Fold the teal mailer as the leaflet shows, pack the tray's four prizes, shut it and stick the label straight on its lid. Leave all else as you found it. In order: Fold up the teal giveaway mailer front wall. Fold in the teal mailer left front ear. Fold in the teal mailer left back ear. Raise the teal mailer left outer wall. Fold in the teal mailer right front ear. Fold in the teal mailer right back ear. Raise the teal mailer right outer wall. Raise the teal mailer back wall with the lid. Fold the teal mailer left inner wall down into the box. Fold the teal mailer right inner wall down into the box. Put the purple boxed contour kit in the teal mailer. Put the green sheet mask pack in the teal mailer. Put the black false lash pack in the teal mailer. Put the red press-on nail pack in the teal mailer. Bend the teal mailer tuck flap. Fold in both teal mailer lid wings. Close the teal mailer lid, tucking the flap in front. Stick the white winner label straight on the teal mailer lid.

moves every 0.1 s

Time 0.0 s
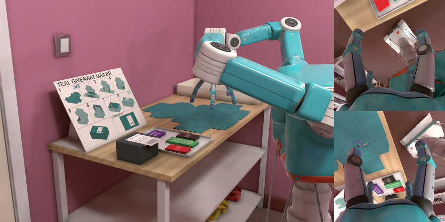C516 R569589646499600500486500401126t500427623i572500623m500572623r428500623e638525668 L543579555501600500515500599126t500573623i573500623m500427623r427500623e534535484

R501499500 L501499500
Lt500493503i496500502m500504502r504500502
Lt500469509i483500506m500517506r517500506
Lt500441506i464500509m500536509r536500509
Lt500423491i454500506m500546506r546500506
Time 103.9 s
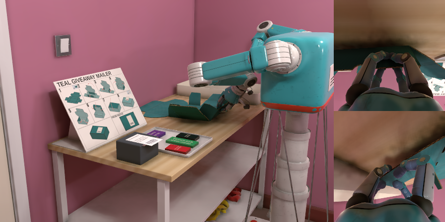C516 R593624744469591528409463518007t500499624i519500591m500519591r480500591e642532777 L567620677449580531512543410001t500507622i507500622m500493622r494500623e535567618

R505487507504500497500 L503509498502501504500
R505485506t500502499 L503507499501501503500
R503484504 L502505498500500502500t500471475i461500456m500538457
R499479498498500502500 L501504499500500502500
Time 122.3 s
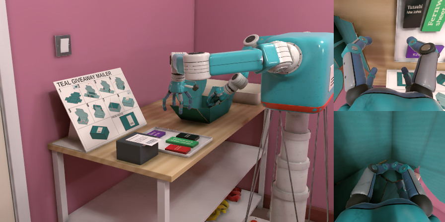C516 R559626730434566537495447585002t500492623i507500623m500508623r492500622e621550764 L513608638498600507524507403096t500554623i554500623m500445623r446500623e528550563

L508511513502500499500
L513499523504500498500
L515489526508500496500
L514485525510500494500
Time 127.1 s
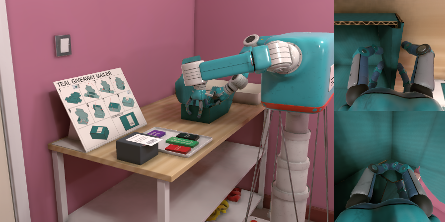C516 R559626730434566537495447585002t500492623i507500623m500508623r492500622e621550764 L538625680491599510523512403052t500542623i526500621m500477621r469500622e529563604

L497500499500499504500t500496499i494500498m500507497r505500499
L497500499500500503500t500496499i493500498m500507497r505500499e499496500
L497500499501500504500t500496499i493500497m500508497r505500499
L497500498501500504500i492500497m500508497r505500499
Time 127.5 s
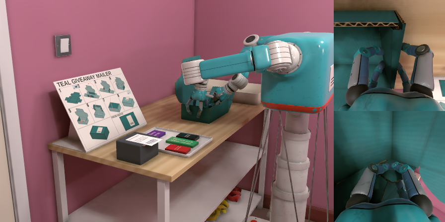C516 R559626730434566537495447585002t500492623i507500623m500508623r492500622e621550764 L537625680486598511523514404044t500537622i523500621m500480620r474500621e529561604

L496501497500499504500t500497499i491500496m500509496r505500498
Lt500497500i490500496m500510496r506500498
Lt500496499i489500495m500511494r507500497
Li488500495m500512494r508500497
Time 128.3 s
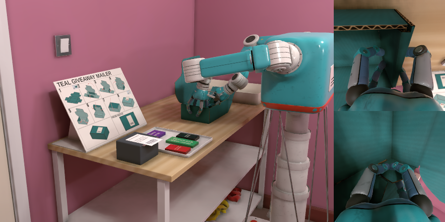C516 R559626730434566537495447585002t500492623i507500623m500508623r492500622e621550764 L537625680478597502523508403035t500530620i522500619m500481619r474500621e530561608

L497503498487500508500t500497499i483500492m500516491r515500493
L497504498487501508500t500497499i482500492m500517491r517500492
L497504498488501507500t500496499i482500492m500517491r519500491
L497504497492501505500t500495499i481500492m500517491r521500489
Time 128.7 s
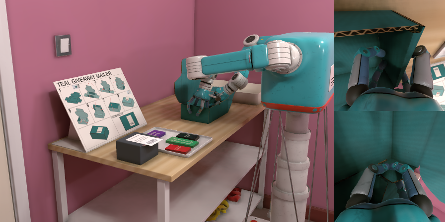C516 R559626730434566537495447585002t500492623i507500623m500508623r492500622e621550764 L537625680470595489523496403032t500528620i520500617m500484618r472500622e533559618

Lm500518491r522500489
Lt500495499i482500492m500517491r523500488
Lt500495498i484500492m500516491r522500488
Lt500496498r521500489
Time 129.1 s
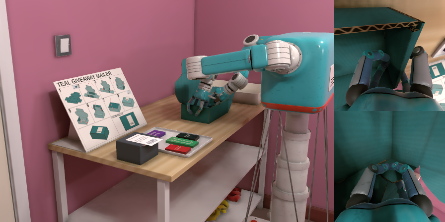C516 R559626730434566537495447585002t500492623i507500623m500508623r492500622e621550764 L536626679468594486523494403018t500523619i509500614m500492614r479500619e533560618

Lt500484493i479500489m500524487r530500483
hold
Lt500492498i487500496m500514494r522500490
Lt500501502i506500504m500494503r506500499
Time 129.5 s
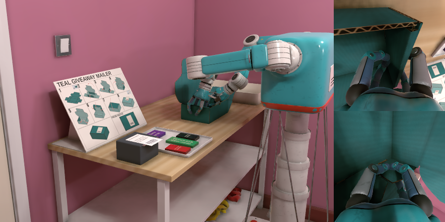C516 R559626730434566537495447585002t500492623i507500623m500508623r492500622e621550764 L537626680467594487523494403014t500521619i507500616m500493617r479500621e533559619

Lt500508504i520500507m500479506r493500502
Lt500509504i524500507m500476506r492500502
Li523500505r490500502
Lt500503501i510500502m500491502r494500501
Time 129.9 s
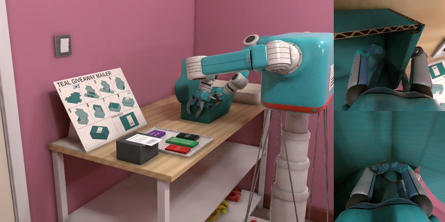C516 R559626730434566537495447585002t500492623i507500623m500508623r492500622e621550764 L537626679467594486522493403042t500529623i528500623m500474623r472500623e533560619

Li502500500r498500500
hold
Lr501500500
L500499501501500500500
L500498500505500497500
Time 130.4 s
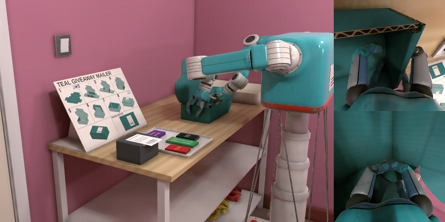C516 R559626730434566537495447585002t500492623i507500623m500508623r492500622e621550764 L537626680468594488522495403046t500529624i530500623m500470624r471500623e533560619

L499497499509500494500
L499498498511500494500
L499498499511500494500
L499498499511500493500
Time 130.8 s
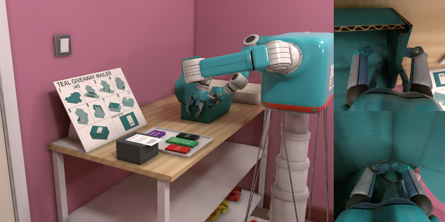C516 R559626730434566537495447585002t500492623i507500623m500508623r492500622e621550764 L536626679476597501522507403046t500529624i530500623m500470624r471500623e530561609

L499497499510500493500
L500498499506500496500
hold
hold
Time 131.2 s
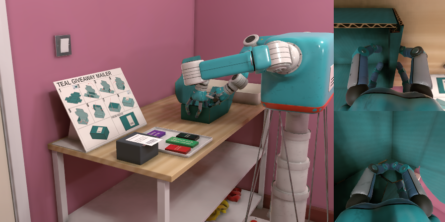C516 R559626730434566537495447585002t500492623i507500623m500508623r492500622e621550764 L536625679482598511523515404046t500529624i530500623m500470624r471500623e529562603

hold
R502507502t500507496i489500494m500489494r509500495 Lt500495500i496500500m500505500r504500500
R502505502t500502498i496500498m500496498r503500498e504514501 Lt500487500i488500500m500513500r512500500
R502502502t500499500i501500500m500501500r499500500e506514503 Lt500487500i488500500m500513500r512500500
R502498501t500498500i502500500m500502500r498500500e506510504 Lt500487500i487500500m500514500r513500500
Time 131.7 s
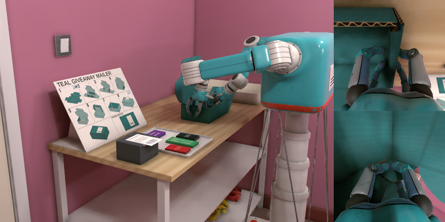C516 R559626730434566537495447585004t500491623i508500623m500509623r491500623e622552765 L536625679482598510523514404028t500520624i522500624m500479624r479500624e529562603

R505491499t500497500i503500500m500503500r497500500e507509504 Lt500498499i487500499m500510499r512500499
R508482497502499501500t500496500i504500500m500504500r496500500e510505507 Lt500490494i487500493m500514492r513500493
R511475495502496499500t500487500i513500500m500513500r487500500e513502509 Lt500483488i478500484m500523483r522500484
R512471496502493496500t500480500i521500500m500523499r480500501e514492511 Lt500477484i474500478m500528476r528500477
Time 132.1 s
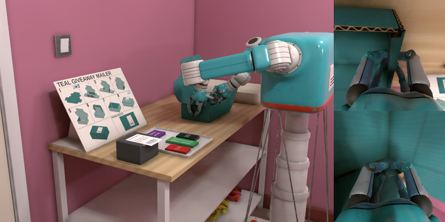C516 R562619729434566536492446584015t500486623i513500623m500514623r486500623e627554768 L536625679482598510523514404013t500514622i512500621m500487622r487500622e529562603

R511475498503490492500t500475500i526500500m500526500r474500501e510478510 Lt500480487i477500482m500527479r526500480
R508479500503488490500t500474500i528500500m500527500r472500500 Lr525500481
R506484502503487489500t500475500i528500500m500526500r472500500
R505486502503486489500r481500499
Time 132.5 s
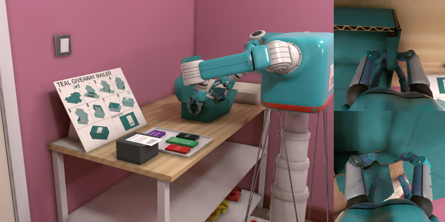C516 R566611729438573528470445578075t500455624i543500624m500543624r456500624e631543772 L536625679482598510523515404012t500513621i512500621m500488621r488500621e529562603

R505487502504486489500
R505488503504486489500
R505488503503486489500e507473501 L500501500
R505488503503487489500 L501504500
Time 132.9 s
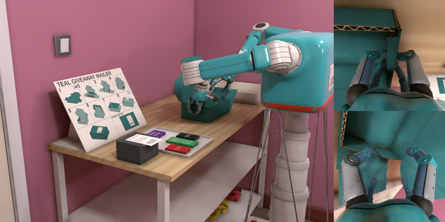C516 R568606730446582520445448565095t500446624i554500623m500554623r445500623e634532773 L536626679482598511523515404012t500513621i512500621m500488621r488500621e529562603

R505488504503487489500 L501504500
R506489506503486489500 L501503500
R506489508503485490500 Lt500479485i473500478m500530475r529500476
R506490510503485490500 Lt500476482i470500474m500533470r532500471
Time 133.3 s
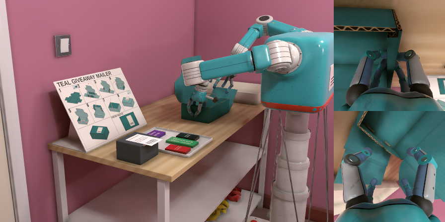C516 R571601732457589514425456549095t500446624i555500623m500554623r445500623e638523773 L536626679482598511523515404012t500513621i512500620m500488621r488500621e529562604

R508492513502485491500 Lt500474480i467500470m500536466r535500467
R509494517501484491500
R510495520501484492500
R510495521501484492500
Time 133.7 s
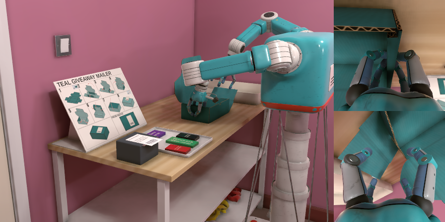C516 R575599739467594507410466528095t500446624i555500623m500554623r445500623e645519775 L536626679482598511523515404011t500512621i512500620m500488621r488500621e529562604

R511496521501484492500e515494503
R511496521501484492500
R511496521501484492500
R511496521500483492500
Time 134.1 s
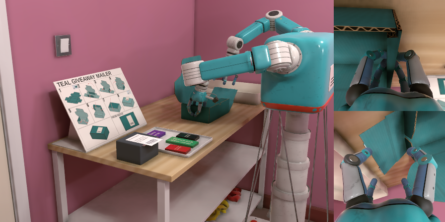C516 R580598748478598502403478505095t500446624i555500623m500554623r445500623e652517777 L536626679482598511523515404011t500512621i512500620m500488621r488500621e529563603

R511496521500483492500
R512497523501484493500
R513500525501486494500
R514503526501488494500
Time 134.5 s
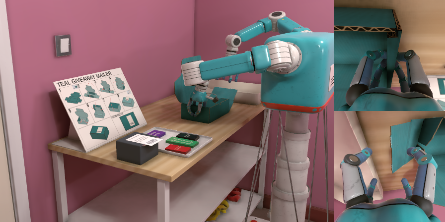C516 R586597758489599498402489482095t500446624i555500623m500554623r445500623e657518779 L536626679482598511523515404011t500512621i512500620m500488621r488500621e529563603

R513506523501493496500e508501502
R511507519
R507504511
hold
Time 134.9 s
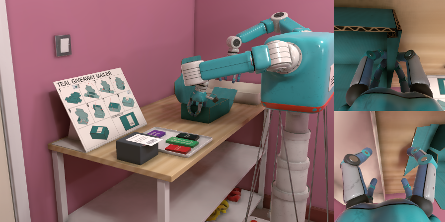C516 R590600766493600498403493476095t500446624i555500623m500554623r445500623e660519780 L536626679482598511523515404011t500512621i512500620m500488621r488500621e529563603

hold
hold
hold
R506512500500501500500 Lt500475481m499536465r535500466
R511524500500503500500
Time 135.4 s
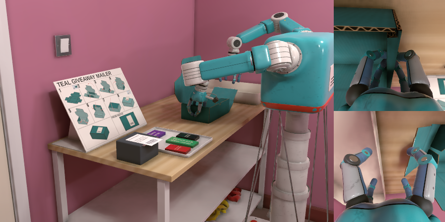C516 R590601766493600498403493476095t500446624i555500623m500554623r445500623e661520780 L536626679482598511523515404011t500512621i512500620m500488621r488500621e529563603

R508526500
R500522497
R492510487499500501500
R486498478497500503500
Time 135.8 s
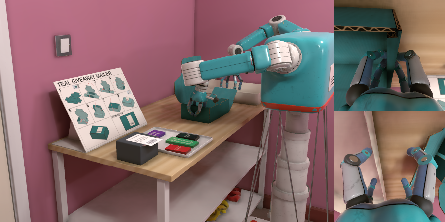C516 R592611764493600498403492479095t500446624i555500623m500554623r445500623e658524781 L536626679482598511523515404011t500512621i512500620m500488621r488500621e529563603

R484489476493500505500
R485484477489499506500
R484483475488499508500e501499500
R482486473487499509500e499501500
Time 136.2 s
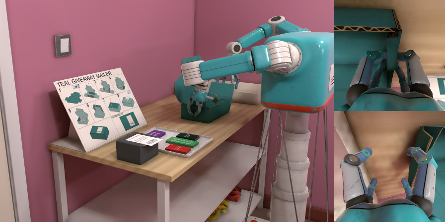C516 R584606753483597484404480480095t500446624i555500623m500554623r445500623e657524780 L536626679482598511523515404011t500512621i512500620m500488621r488500621e529563603

R481490471486499509500e498506501
R481494472488499508500e495508501
R481497471493500505500e486505498
R482499471497500502500e477502494
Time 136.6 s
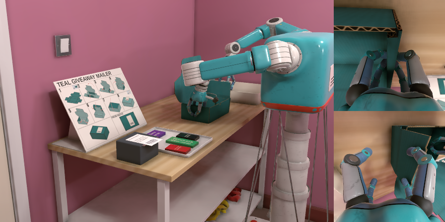C516 R577603741474591468407467483095t500446624i555500623m500554623r445500623e653527780 L536626679482598511523515404011t500512621i512500620m500488621r488500621e529563603

R483503473
R485507477
R488510481
R491512485
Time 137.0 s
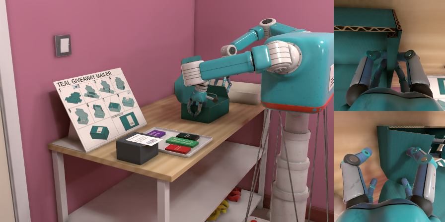C516 R569606729473590467407466483095t500446624i554500623m500554623r445500623e643528777 L536626679482598511523515404011t500512621i512500620m500488621r488500621e529563603

R492514488
R494515490
R495516493
R497515495
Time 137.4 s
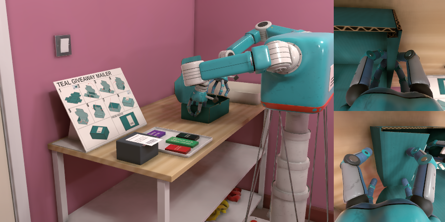C516 R566613725473590467407466483095t500446624i554500623m500554623r445500623e637532775 L536626679482598511523515404011t500512621i512500620m500488621r488500621e529563603

R498513497i501500499 Lm499536464
R499510498
R500506500
hold
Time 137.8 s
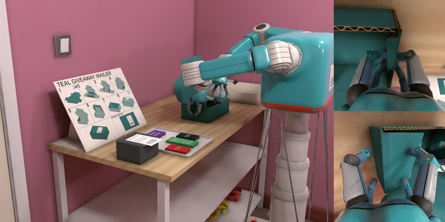C516 R566617724473590467407466483095t500446624i556500622m500554623r445500623e635535774 L536626679482598511523515404011t500512621i512500620m500488621r488500621e529563603

Ri500500501
Ri499500501
Rt500504500i493500501m500496500r505500500
R500500499502500499500t500511499i487500500m500488500r512500500
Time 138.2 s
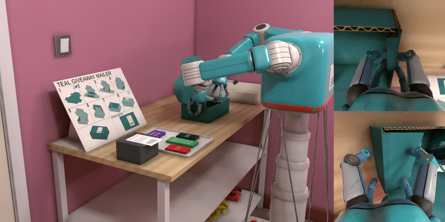C516 R566617724473590467407466483094t500446624i556500623m500554623r446500623e635535774 L536626679482598511523515404011t500512621i512500620m500488621r488500621e529563603

R500501499504500498500i487500500m500488500r512500500
R499502499505500497500t500508500i487500500m500488500r512500500e489494493
R499502499506501496500t500504500i487500500m500488500r512500500
R499503499506501496500t500503500i488500500m500488500r512500500
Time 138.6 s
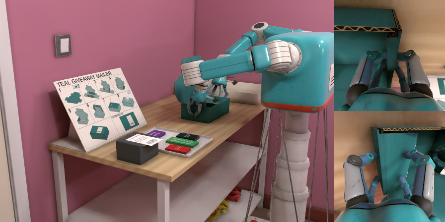C516 R565618724476593472406471482072t500457623i546500623m500542623r458500623e631533772 L536626679482598511523515404011t500512621i512500620m500488621r488500621e529562603

R499504499506500497500t500507500i488500500m500488500r499500500
R500504499506500496500t500512500i488500500m500488500
R501505499506500496500t500509500i488500500m500500499r497500500
R501505500506500496500t500498500i488500500m500502499 Lt500476482i468501471m499536464r535501465
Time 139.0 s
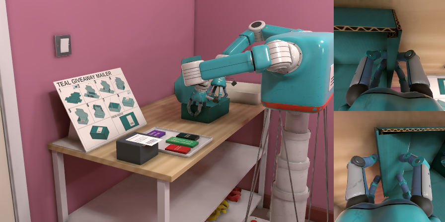C516 R566620724482597482404479480055t500464624i535500623m500532624r459500623e627531768 L536626679482598511523515404011t500512621i512500620m500488621r488500621e529562603

R500505500505500496500t500507498i490500497m500489496r511500498 Lm499536464
R500506500506500497500t500511497i485500495m500481495r518500496 Lm499536464
R500505501506501497500t500507499i494500498m500489498r509500499 Lm499536464
R500504501505501497500t500504499 Lm499536464
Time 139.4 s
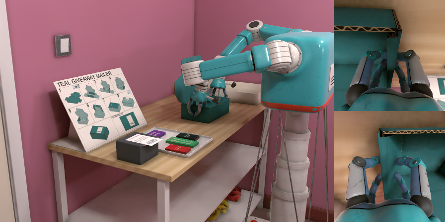C516 R566622724487599491403486479041t500469622i525500621m500523621r469500621e623531765 L536626679482598511523515404011t500512621i512500620m500488621r488500621e529562604

R501503500504500497500t500503499m500496499r502500500 Lm499536464
R501504500504500497500t500508498i494500498m500492498r508500498e492497492 Lm499536464
R501504501504500498500t500508498i492500497m500490497r510500497 Lm499536464
R501502501503500499500t500508499i491500497m500489497r510500498 Li468501471m499536464
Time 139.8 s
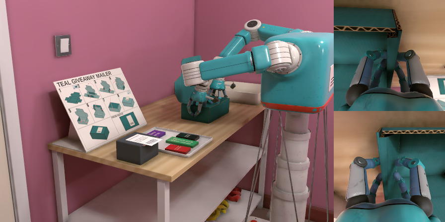C516 R566624725491600497403490478035t500473621i522500620m500521621r472500621e619530762 L536626679482598511523515404011t500512621i512500620m500488621r488500621e529563603

R501501501503501501500t500509498i492500497m500488496r510500497 Lm499536463
R501501501503501502500t500509498i492500498m500488496r511500498 Li468501471m499536464
R501501501503500502500t500509497i491500497m500487495r511500497 Lm499536463
R501501502503500502500t500510497i490500497m500485494r512500496 Lm499536463
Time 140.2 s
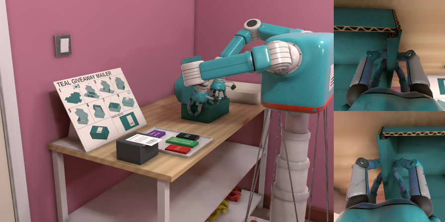C516 R566624725489599501403489478029t500475621i519500620m500518621r475500621e619529761 L536626679482598511523515404011t500512621i512500620m500488621r488500621e529563604

R501502503503500502500t500511496i489500496m500484492r513500495 Lm499536463
R501502504503501502500i487500495m500483491r515500494 Lm499536463
R501503505504501501500t500512495i486500494m500482490r516500493 Li468501471m499536463r535501464
R501503505504501501500t500513495i485500493m500481490r517500492 L500503499t500474479i467500468m500536465r535500467
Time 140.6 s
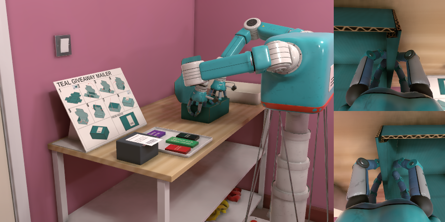C516 R566624725486599505403487478028t500476622i519500620m500518621r476500621e618528760 L536626680482598511523515404011t500512621i512500620m500488621r488500621e529563604

R501504506504501502500t500514494i484500492m500480489r518500491
R501504506505501502500t500515493i483500491m500479487r519500490
R501504507505501502500i481500491m500478487r520500490
Rt500516493i480500491m500477486r522500489
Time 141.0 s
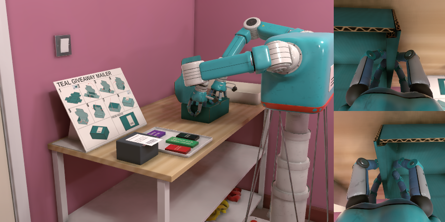C516 R566624725483598509404485478028t500476621i519500619m500517621r476500621e618527760 L536626680482598512523516404011t500512620i512500620m500488621r488500621e529563604

Rt500517492i479500490m500476485r523500488
Ri478500489m500475484r524500487
R501504506504501499500t500518491i477500488m500474483r525500486
R501505506508501497500t500519490i476500487m500473481r525500485
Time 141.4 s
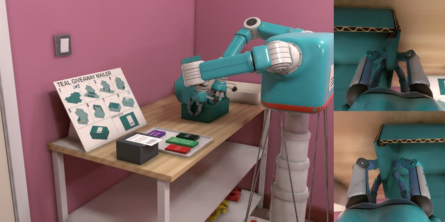C516 R566624726483598510404485477028t500476621i519500619m500517621r476500621e617527759 L536626680482598512523516404011t500512620i512500620m500488621r488500621e529563604

R500506505512501494500t500520490i475500486m500472481r526500484
R500507505514500492500t500521489m500471479r528500483
R501508505514500492500i474500485r529500482
R501509505514500492500t500523488i473500485m500470479r531500481
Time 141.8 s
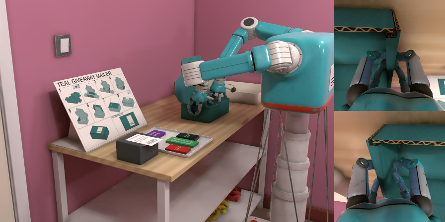C516 R566624725491597524403497477028t500475622i519500618m500517620r475500622e611527752 L536626680482598512523516404011t500512620i512500620m500488621r488500621e529563604

R501509505513500492500t500524487i472500485m500469479r532500479
R501508505t500524486m500470479r532500478
Rt500519488i481500489m500476484r528500481
Rt500520487i480500488m500475482r529500479
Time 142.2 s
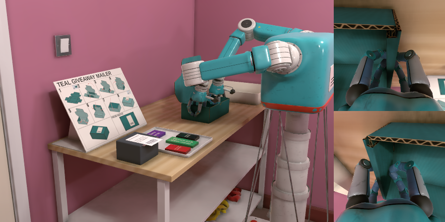C516 R566625726497594534403505477012t500483619i508500613m500508615r482500620e607528747 L536626680482598512523516404011t500512620i512500620m500488621r488500621e529563604

Rt500521487i479500488r531500478
R501504502502500498500t500522486i478500486m500474480r532500476
Rt500518489i483500489m500479485r526500483
Rt500506497i494500497m500492496r510500496
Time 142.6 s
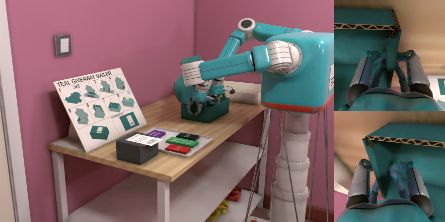C516 R566625726497594535403506477012t500482620i508500614m500508616r481500620e607528746 L536626680482598512523516404011t500512620i512500620m500488621r488500621e529563604

Rt500499500i501500500m500501500r499500500
Rt500498500i502500501m500502501r498500500
Rt500497500i503500501m500504501r497500500
Rt500497500i504500502m500504501r497500500
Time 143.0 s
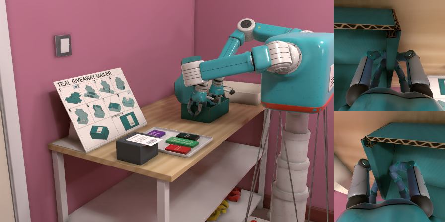C516 R566626727498594535403506477017t500480620i510500614m500510617r478500621e607529746 L536626680482598512523516404011t500512620i512500620m500488621r488500621e529563604

Rt500497500i503500501
Rt500499500
Rt500501500i502500500r500500499
hold
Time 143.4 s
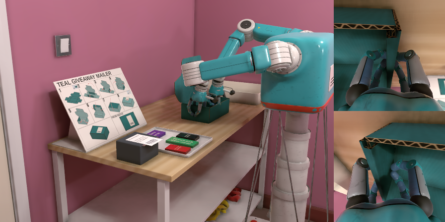C516 R566626727498593536403507477021t500478620i513500615m500513617r477500620e607529746 L536626680482598511523516404011t500512620i512500620m500488621r488500621e529563603

hold
hold
R501499500499500501500i499500500
R501498501495500503500e506496508
R501497501491500506500
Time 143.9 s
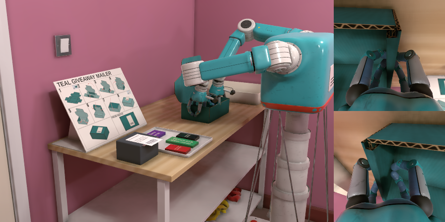C516 R566626727496595532403504477021t500479620i514500615m500513617r477500620e608528748 L536626680482598512523516404011t500512620i512500620m500488621r488500621e529563604

R501497501490500507500
R501497501489500507500
R501497502489500507500i499500499
R501497502490500507500
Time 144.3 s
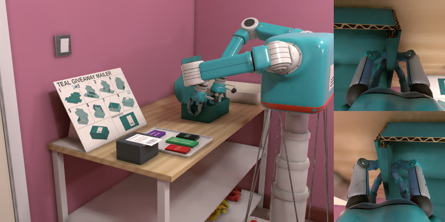C516 R566625727486598517403490477021t500479620i513500615m500513617r477500620e615527757 L536626680482598512523516404011t500512620i512500620m500488621r488500621e529563603

R501498501494500504500m500499499
hold
R500498500
hold
